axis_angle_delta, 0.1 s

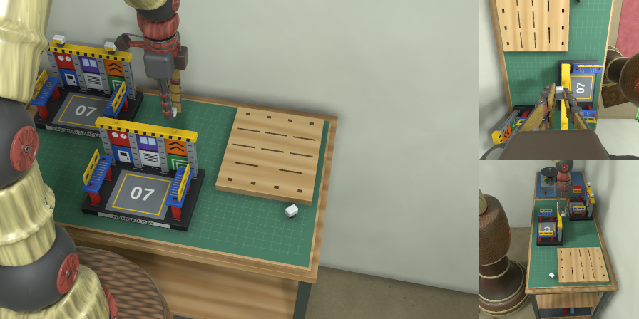R 556 -52 231, 1 0 -100, -100 -1 -1, 17. Base. Camera -284 -338 1094, 64 10 -76, 16 -99 1

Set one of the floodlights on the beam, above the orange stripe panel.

position: -1.7 -1.1 -0.4; rotation: -0.10 0.26 -0.96 2.6; gripper: 0.8
